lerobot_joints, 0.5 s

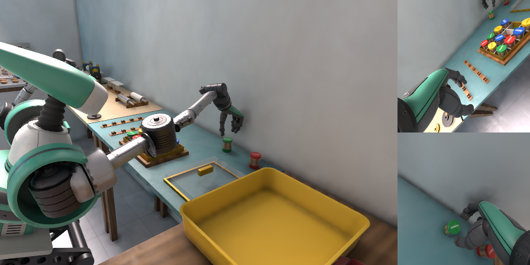R joints 124 -4 -87 23 -102 68 -155, 797 -22 98, -1 1 -100, 100 7 -1, 53, tips 15 13 125, 24 81 126, 6 81 125, -10 41 66, -22 40 60. L joints 141 114 -71 120 105 -99 1, 354 456 171, -1 -1 -100, -99 16 1, 54, tips 15 -12 125, 24 -81 126, 6 -81 125, -10 -40 66, -21 -39 60. Torso joints 76. Base. Camera 81 -819 541, 53 75 -39, 83 -56 4
{"right_j1.pos": 123.9, "right_j2.pos": -4.4, "right_j3.pos": -86.5, "right_j4.pos": 22.6, "right_j5.pos": -102.3, "right_j6.pos": 68.4, "right_j7.pos": -154.8, "right_grip.pos": 55, "right_thumb_x.pos": 14.9, "right_thumb_y.pos": 13.1, "right_thumb_z.pos": 124.6, "right_index_x.pos": 23.7, "right_index_y.pos": 80.8, "right_index_z.pos": 125.6, "right_middle_x.pos": 6.2, "right_middle_y.pos": 81.1, "right_middle_z.pos": 125.4, "right_ring_x.pos": -9.8, "right_ring_y.pos": 40.7, "right_ring_z.pos": 66.1, "right_little_x.pos": -21.6, "right_little_y.pos": 39.7, "right_little_z.pos": 59.6, "left_j1.pos": 141.3, "left_j2.pos": 114.1, "left_j3.pos": -70.7, "left_j4.pos": 119.8, "left_j5.pos": 105.1, "left_j6.pos": -99.1, "left_j7.pos": 0.6, "left_grip.pos": 57, "left_thumb_x.pos": 14.9, "left_thumb_y.pos": -11.8, "left_thumb_z.pos": 124.7, "left_index_x.pos": 24.1, "left_index_y.pos": -81.4, "left_index_z.pos": 125.8, "left_middle_x.pos": 6.0, "left_middle_y.pos": -81.3, "left_middle_z.pos": 125.2, "left_ring_x.pos": -9.7, "left_ring_y.pos": -40.4, "left_ring_z.pos": 65.8, "left_little_x.pos": -21.1, "left_little_y.pos": -39.0, "left_little_z.pos": 59.5, "t1.pos": 76.1, "forward.pos": 0.0, "left.pos": 0.0, "turn_left.pos": 0.0}

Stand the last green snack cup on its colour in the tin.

{"right_j1.pos": 122.9, "right_j2.pos": -6.3, "right_j3.pos": -86.8, "right_j4.pos": 19.6, "right_j5.pos": -102.5, "right_j6.pos": 66.9, "right_j7.pos": -155.9, "right_grip.pos": 56, "right_thumb_x.pos": 14.9, "right_thumb_y.pos": 13.7, "right_thumb_z.pos": 124.5, "right_index_x.pos": 23.7, "right_index_y.pos": 81.0, "right_index_z.pos": 125.6, "right_middle_x.pos": 6.0, "right_middle_y.pos": 81.2, "right_middle_z.pos": 125.4, "right_ring_x.pos": -9.8, "right_ring_y.pos": 40.8, "right_ring_z.pos": 65.7, "right_little_x.pos": -21.4, "right_little_y.pos": 39.7, "right_little_z.pos": 59.2, "left_j1.pos": 138.2, "left_j2.pos": 116.4, "left_j3.pos": -65.4, "left_j4.pos": 105.6, "left_j5.pos": 98.7, "left_j6.pos": -103.6, "left_j7.pos": -9.0, "left_grip.pos": 57, "left_thumb_x.pos": 15.0, "left_thumb_y.pos": -11.6, "left_thumb_z.pos": 124.7, "left_index_x.pos": 24.1, "left_index_y.pos": -81.6, "left_index_z.pos": 125.8, "left_middle_x.pos": 6.0, "left_middle_y.pos": -81.3, "left_middle_z.pos": 125.2, "left_ring_x.pos": -9.8, "left_ring_y.pos": -40.5, "left_ring_z.pos": 65.3, "left_little_x.pos": -21.3, "left_little_y.pos": -39.4, "left_little_z.pos": 59.2, "t1.pos": 78.9, "forward.pos": 0.0, "left.pos": 0.0, "turn_left.pos": 0.0}
